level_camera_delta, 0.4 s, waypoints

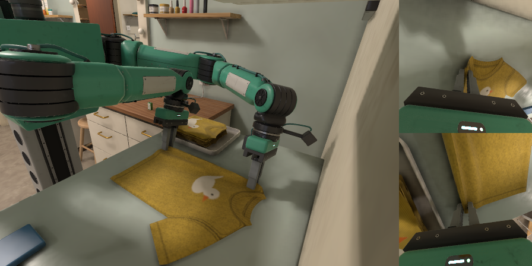R -93 339 589, -16 96 -24, -57 -29 -77, 13. L 146 337 413, -16 96 -24, -58 -28 -77, 8. Base. Camera 360, 2 44 90, 100 -3 0

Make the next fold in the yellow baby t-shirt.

R506492508500500500516 L506492508500500500520 B500500500
